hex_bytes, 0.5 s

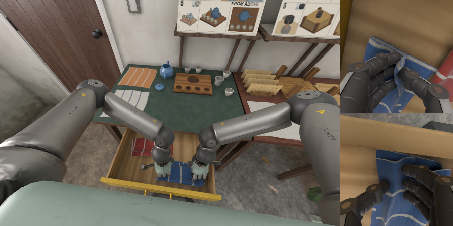R 138 699 168, 0 100 -2, 9 -2 -100, 17, tips 0 -19 144, 23 17 146, 0 16 147, -23 16 146. L -33 694 174, 0 100 0, -17 0 98, 1, tips 0 10 145, 23 -3 146, 0 -9 148, -23 -1 146. Base. Camera 1375, 0 78 62, 100 0 0

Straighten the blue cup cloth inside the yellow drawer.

800800800800800800DC58008008008008008008008008008008008008077CE7FE800800800CD380086780F8007B08018007927F9800791803800800800
